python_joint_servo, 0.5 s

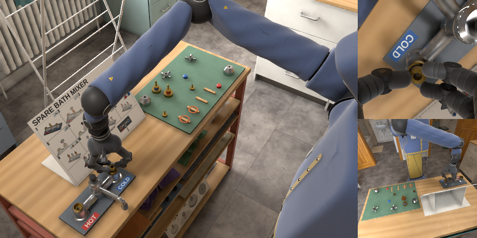R joints 107 3 -114 87 -69 20 140, 763 137 83, -5 -2 -100, 84 55 -5, 12, tips 0 -19 159, 15 15 160, -15 15 160. Torso joints 688. Base. Camera 175 694 1192, 33 -58 -74, -88 -48 -1
arm.servo_j([1.868, 0.057, -1.997, 1.523, -1.204, 0.355, 2.448])
arm.gripper.move(0.012)
arm.move_thumb(0.000, -0.019, 0.159)
arm.move_index(0.015, 0.015, 0.160)
arm.move_middle(-0.015, 0.015, 0.160)
torso.move(0.688)
base.move(0.000, 0.000, 0.000)

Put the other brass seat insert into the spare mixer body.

arm.servo_j([1.863, 0.054, -2.007, 1.523, -1.192, 0.349, 2.451])
arm.gripper.move(0.000)
arm.move_thumb(0.000, -0.013, 0.156)
arm.move_index(0.015, 0.011, 0.159)
arm.move_middle(-0.015, 0.011, 0.159)
